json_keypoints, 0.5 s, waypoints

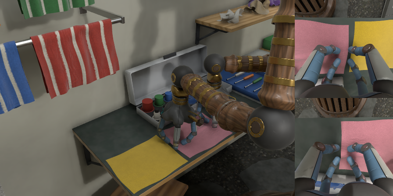R 390 106 798, -1 -10 -100, 71 70 -7, 42, tips 0 -33 179, 28 0 177, 0 28 177, -32 0 179. L 394 327 799, 0 10 -99, -71 71 7, 41, tips 0 32 179, 29 0 177, 0 -28 177, -32 0 179. Base. Camera -261 929 1541, 70 -50 -52, -60 -80 -5
{"right": {"points": [391.1, 117.5, 917.8, 368.6, 84.4, 800.5, 412.2, 127.6, 796.1], "thumb": [0.0, -32.7, 178.9], "index": [28.5, -0.1, 177.0], "middle": [-0.2, 28.4, 176.9], "ring": [-32.2, 0.3, 179.0]}, "left": {"points": [394.2, 314.9, 918.0, 372.6, 348.7, 800.9, 415.7, 305.7, 796.5], "thumb": [0.0, 32.5, 179.1], "index": [28.6, -0.1, 177.2], "middle": [0.3, -28.2, 177.1], "ring": [-32.0, 0.2, 178.7]}, "base": [0.0, 0.0, 0.000]}

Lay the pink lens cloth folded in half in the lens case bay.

{"right": {"points": [389.1, 116.7, 930.2, 354.2, 69.4, 814.4, 424.7, 139.2, 807.4], "thumb": [0.0, -47.6, 178.9], "index": [50.6, -0.1, 179.7], "middle": [-0.2, 49.6, 179.6], "ring": [-47.0, 0.3, 179.0]}, "left": {"points": [395.1, 317.3, 929.7, 360.1, 364.4, 813.9, 429.9, 294.6, 806.7], "thumb": [0.0, 47.4, 178.7], "index": [49.1, -0.1, 178.9], "middle": [0.2, -49.5, 178.8], "ring": [-47.2, 0.2, 178.8]}, "base": [0.0, -0.1, 0.000]}
